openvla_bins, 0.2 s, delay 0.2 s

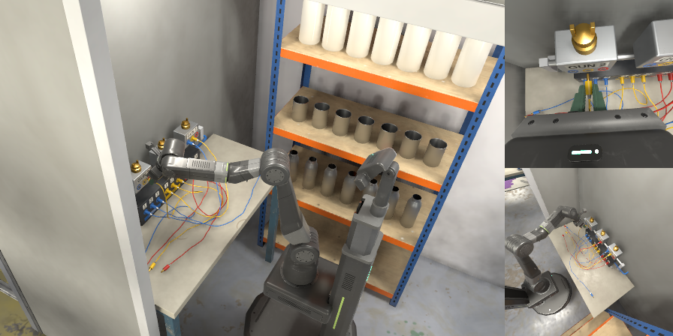R -388 48 1758, -48 48 73, 47 -56 68, 12. Base. Camera 2256, 4 -75 -66

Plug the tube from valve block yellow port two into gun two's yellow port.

127 134 133 128 128 128 0 128 128 128
